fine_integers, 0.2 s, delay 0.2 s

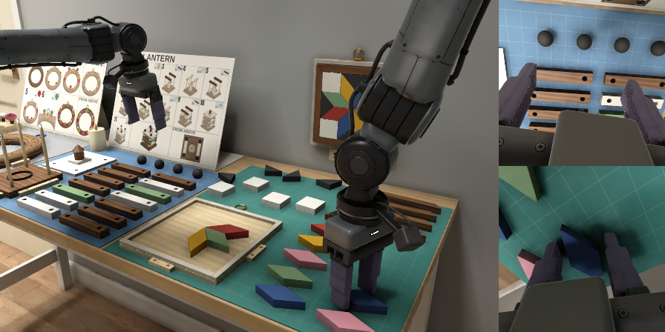R 80 -453 822, 0 0 -100, 92 -38 0, 48. L 326 186 940, 16 -2 -99, -11 -99 0, 94. Base. Camera -453 -603 1219, 80 49 -35, 52 -85 -1
8020,-45341,82241,-26110,-17444,63,4804,32571,18616,93993,31204,-1747,2513,9400,0,0,0

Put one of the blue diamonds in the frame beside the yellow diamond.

8041,-45340,82242,-26110,-17443,60,2204,32572,18614,93998,31204,-1748,2513,9400,2,-2,0
